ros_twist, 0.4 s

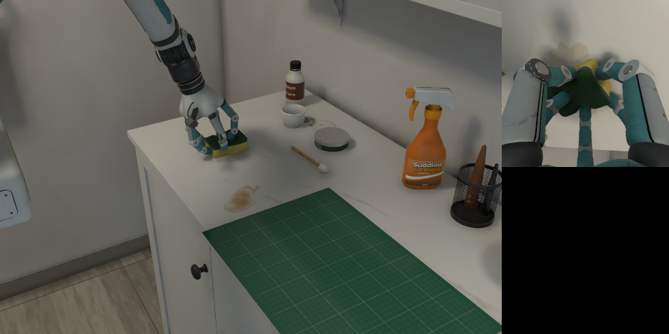R 616 276 28, 30 -9 -95, 0 100 -9, 50, tips 0 -32 147, 32 -10 146, 19 28 147, -20 27 147, -29 -9 145. Camera 142 -759 648, 41 75 -52, 87 -49 -2

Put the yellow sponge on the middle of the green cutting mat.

twist: {linear: {x: 0.002, y: -0.174, z: -0.001}, angular: {x: 0.00, y: 0.00, z: 0.00}}
gripper: {position: 0.037}
thumb: {thumb_x: 0.000, thumb_y: 0.000, thumb_z: 0.000}
index: {index_x: 0.000, index_y: 0.000, index_z: 0.003}
middle: {middle_x: 0.002, middle_y: 0.004, middle_z: 0.000}
ring: {ring_x: 0.000, ring_y: 0.000, ring_z: 0.000}
little: {little_x: 0.000, little_y: 0.000, little_z: 0.000}
